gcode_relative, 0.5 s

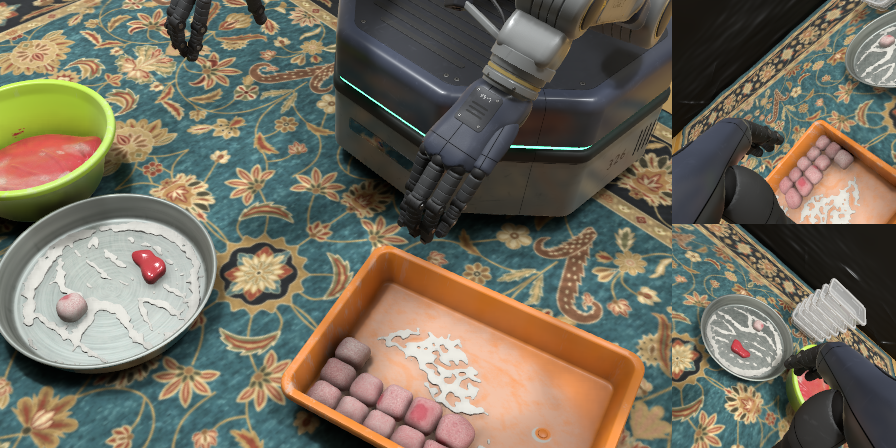R 397 -159 287, 0 0 -100, 100 0 0, 96, tips 15 -12 123, 21 106 124, 4 106 125, -13 107 122, -28 104 102. L 393 239 282, 0 0 -100, -100 0 0, 96, tips 15 12 123, 21 -106 124, 4 -106 125, -13 -107 122, -28 -104 102. Camera 885 601 897, -45 -50 -74, -74 67 0

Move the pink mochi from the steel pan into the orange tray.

T1 G91 G1 X37.6 Y25.0 Z-45.9 A0.1 B1.2 C-3.4 S72.7
T1 M100 (thumb) 0.1 16.3 1.2
T1 M100 (index) -0.1 -16.2 1.4
T1 M100 (middle) 0.0 -16.8 0.0
T1 M100 (ring) 0.1 -16.1 0.2
T1 M100 (little) 0.0 -9.0 4.0
